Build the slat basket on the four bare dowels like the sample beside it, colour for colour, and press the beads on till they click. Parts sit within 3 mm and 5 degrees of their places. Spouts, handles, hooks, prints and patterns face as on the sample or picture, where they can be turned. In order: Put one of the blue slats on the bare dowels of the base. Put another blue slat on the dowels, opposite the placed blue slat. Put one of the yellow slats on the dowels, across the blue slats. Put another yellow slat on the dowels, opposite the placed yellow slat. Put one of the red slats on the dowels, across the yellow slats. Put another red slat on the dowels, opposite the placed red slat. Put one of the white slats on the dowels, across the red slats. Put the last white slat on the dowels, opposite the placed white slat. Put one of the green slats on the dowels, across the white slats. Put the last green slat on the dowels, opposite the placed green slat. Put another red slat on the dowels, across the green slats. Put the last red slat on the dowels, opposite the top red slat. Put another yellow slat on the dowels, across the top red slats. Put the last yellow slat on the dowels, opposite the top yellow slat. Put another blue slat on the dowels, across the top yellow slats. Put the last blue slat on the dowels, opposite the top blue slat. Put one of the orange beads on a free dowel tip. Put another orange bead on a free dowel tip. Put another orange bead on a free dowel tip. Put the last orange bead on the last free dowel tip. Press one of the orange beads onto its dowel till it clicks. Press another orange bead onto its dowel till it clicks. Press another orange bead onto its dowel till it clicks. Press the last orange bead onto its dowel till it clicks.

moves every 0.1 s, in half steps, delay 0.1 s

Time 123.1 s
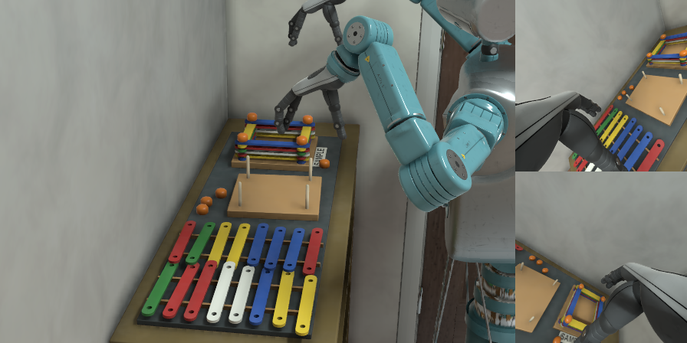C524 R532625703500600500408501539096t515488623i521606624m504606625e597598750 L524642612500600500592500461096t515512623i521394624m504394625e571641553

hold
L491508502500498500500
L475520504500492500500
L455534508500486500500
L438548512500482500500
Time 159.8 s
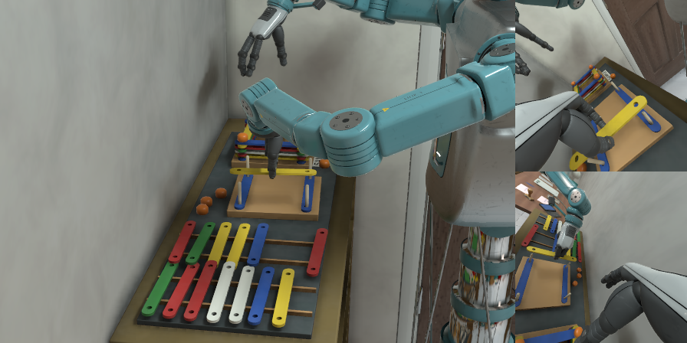C524 R503640710500600500427499432096t515488623i521606624m504606625e577616763 L506681651500600500491500400008t515470624i515438625m507456563e538631567

hold
hold
hold
L502518499500502500500
L502534499500504500500
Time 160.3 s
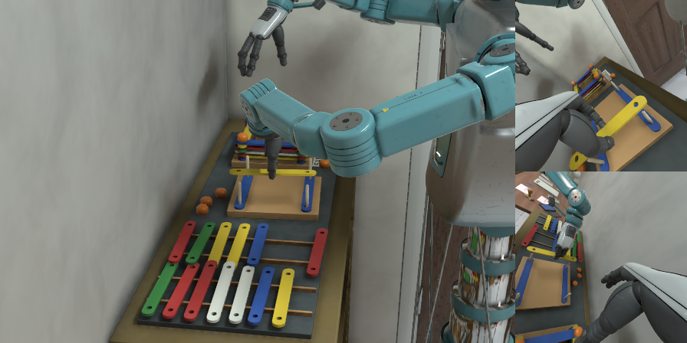C524 R503640710500600500427500432096t515488623i521606624m504606625e577616763 L506681651500600500491500400008t515470624i515438625m507456563e538632567

L502532499500504500500
L500520500
L500514500
L500512500
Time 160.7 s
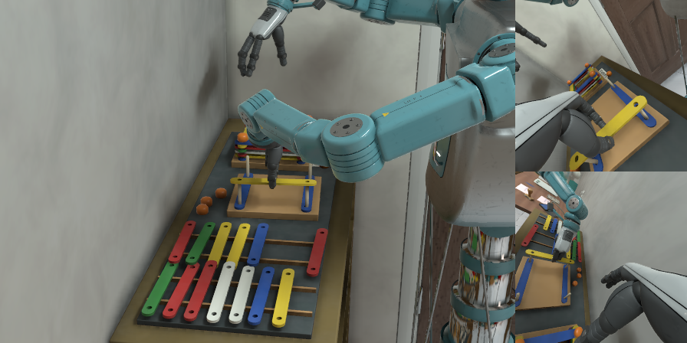C524 R503640710500600500427500432096t515488623i521606624m504606625e577616763 L506687651500600500489500401008t515470624i515438625m507456563e539634568

hold
hold
hold
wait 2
L501500502
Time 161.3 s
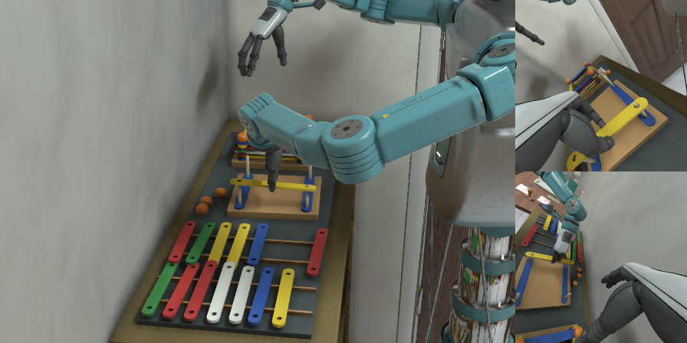C524 R503640710500600500427499432096t515488623i521606624m504606625e577616763 L506688651500600500489500401008t515470624i515438625m507456563e539635568

hold
hold
hold
L500516500
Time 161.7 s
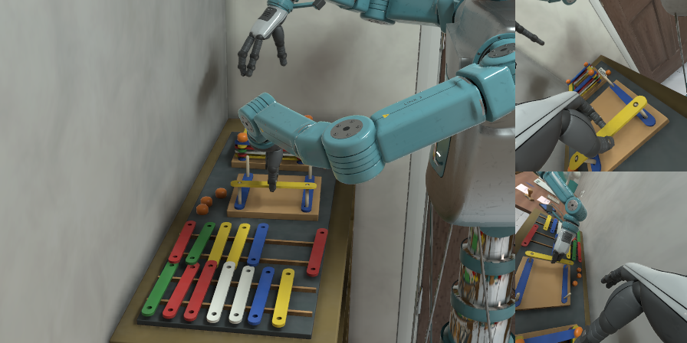C524 R503640710500600500427499432096t515488623i521606624m504606625e577616763 L506688651500600500489500401008t515470624i515438625m507456563e539635568

L500534500
L500542500
L500540500e505512506
L500534500
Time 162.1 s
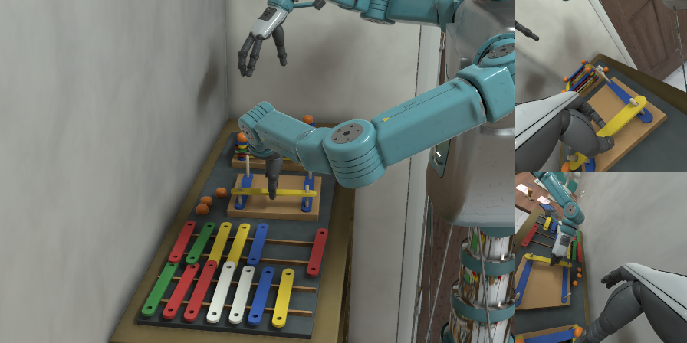C524 R503640710500600500427500432096t515488623i521606624m504606625e577616763 L506695651500600500488500401008t515470624i515438625m507456563e540638569

L500526500
L500514500
hold
L500500500
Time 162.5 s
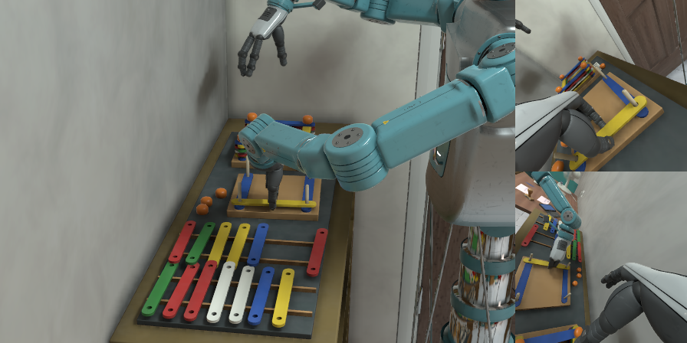C524 R503640710500600500427500432096t515488623i521606624m504606625e577616763 L506700651500600500489500401008t515470624i515438625m507456563e540639570

hold
Lt501489497i502511497m500499500
Lt500496499i500504499m500499500
Lt500501500i500499500m500501500
Lt500502500i500499500m500501500
Lt500502500i500498500
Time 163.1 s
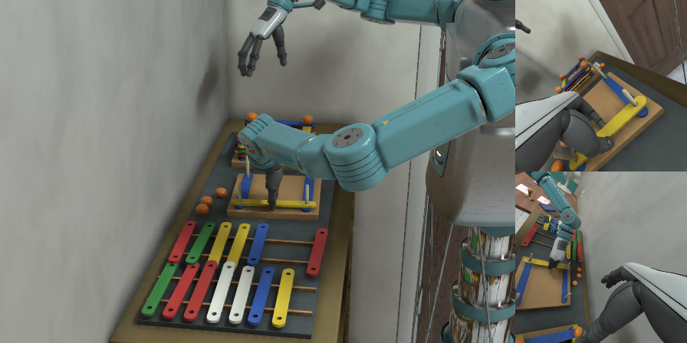C524 R503640710500600500427500432096t515488623i521606624m504606625e577616763 L506700651500600500489500401011t515472624i515436625m507456563e540639570

Lt500502500i500498500
Lt500502500i500498500
Li500498500m500500503
Li500498500m500501506
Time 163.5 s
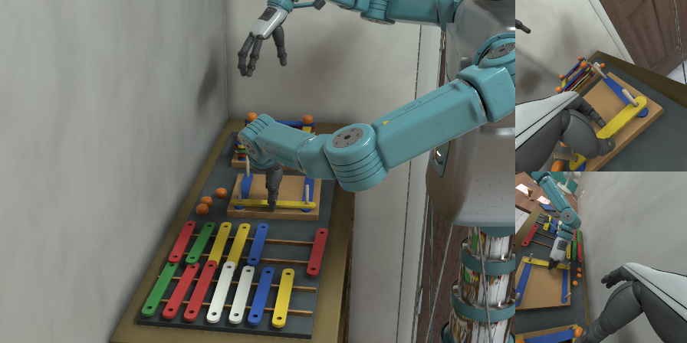C524 R503640710500600500427499432096t515488623i521606624m504606625e577616763 L506700651500600500489500401014t515474624i515434625m507456563e540639570

Lt500501500i500498500m500502507
L499498498m500500504
L501482492500496500500m500500502
L501466482500490500500m500500502
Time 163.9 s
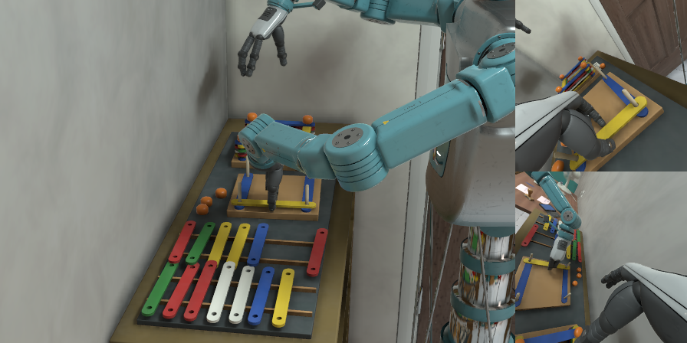C524 R503640710500600500427499432096t515488623i521606624m504606625e577616763 L506698650500600500490500401015t515474624i515431625m507457569e540639569

L502470458500480500500m500500502
L504482438500470500500m500500502
L505494427500464500500m500500502
L505502427500462500500m500500502
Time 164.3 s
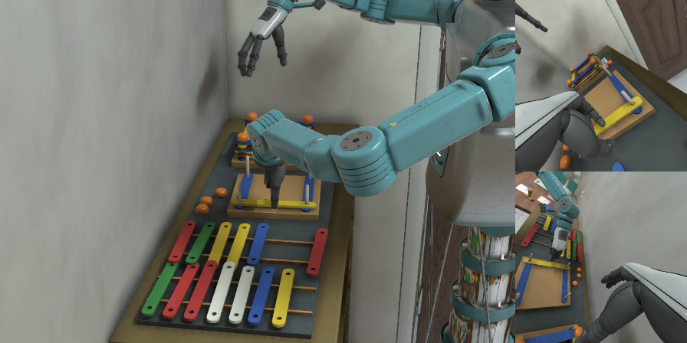C524 R503640710500600500427499432096t515488623i521606624m504606625e577616763 L507694639500600500510500400015t515475624i515431625m507458572e544636554

L504504428500464500500
L504504428500464500500m500499502e536486433
L504504428500464500500
L505504427500464500500
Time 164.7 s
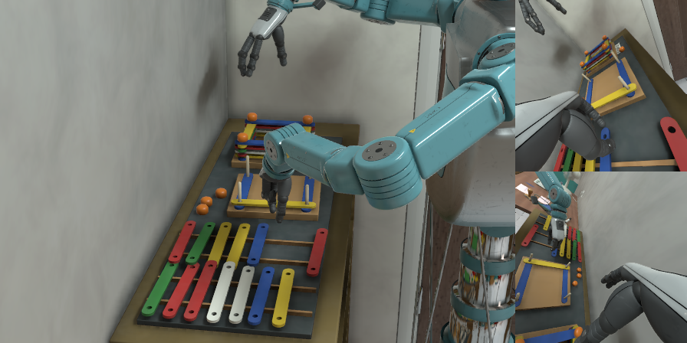C524 R503640710500600499427499432096t515488623i521606624m504606625e577616763 L507694623499600500536500407015t515475624i515431625m507457574e552634540

L505504427500462500500
L504502428500462500500
L504504428499464498500
L504504428499464498500
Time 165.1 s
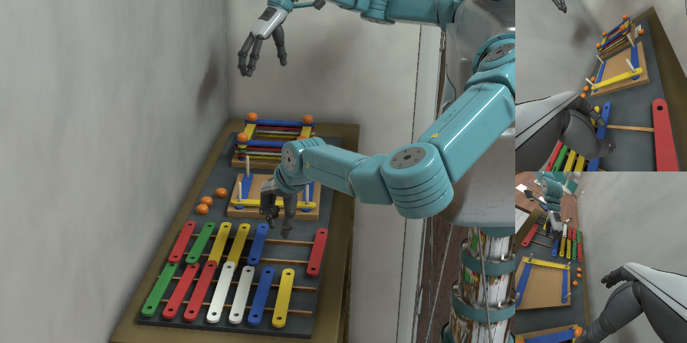C524 R503640710500600499427499432096t515488623i521606624m504606625e577616763 L508695607500600500560500420015t515475624i515431625m507457574e561632529

L504502428500464500500
L504504428500464500500
L504504428500464500500
L504504428500462500500
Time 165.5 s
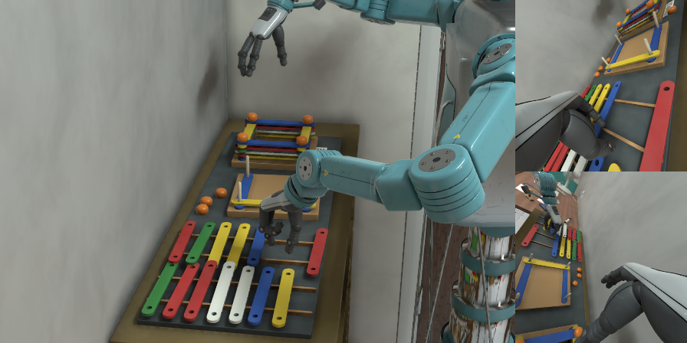C524 R503640710500600499427499432096t515488623i521606624m504606625e577616763 L509696592500600500579500439015t515475624i515431625m507457574e570629521

L504502428500462500500
L505504427500464500500
L505504427500464500500
L504504428499464498500
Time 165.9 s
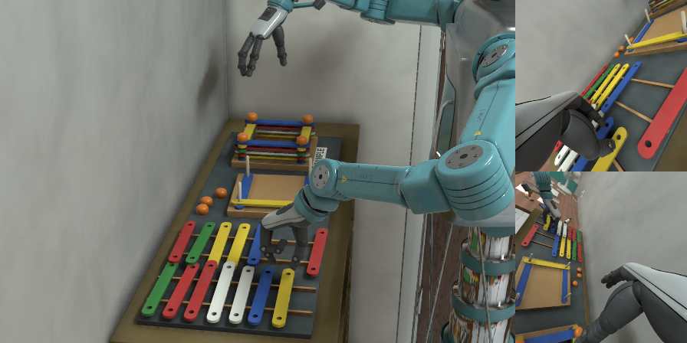C524 R503640710500600500427499432096t515488623i521606624m504606625e577616763 L509696576500600500593500463015t515475624i515431625m507457574e579625516

L503504433499466498500
L502504442500470500500
L505510458500478500500
L503514475500486500500
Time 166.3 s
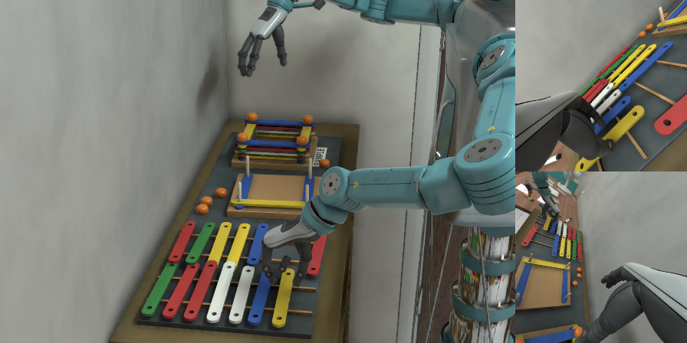C524 R503640710500600500427499432096t515488623i521606624m504606625e577616763 L510698564500600500599500484015t515475624i515431625m507457574e583622513

L500510487
L499504496
hold
hold
L500512503498502501500
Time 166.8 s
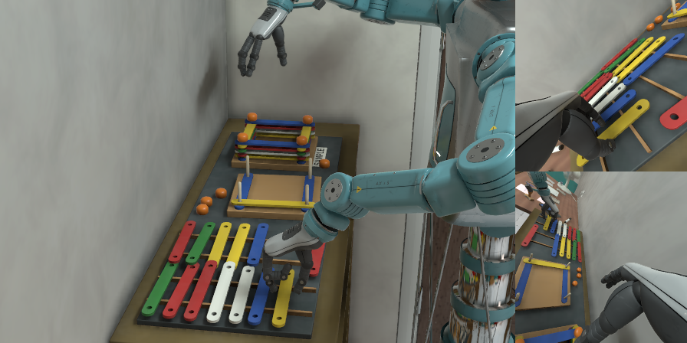C524 R503640710500600500427499432096t515488623i521606624m504606625e577616763 L510699562500600500599500486015t515475624i515431625m507457574e584622513

L498522504
L500518503
L500508500
L503504500
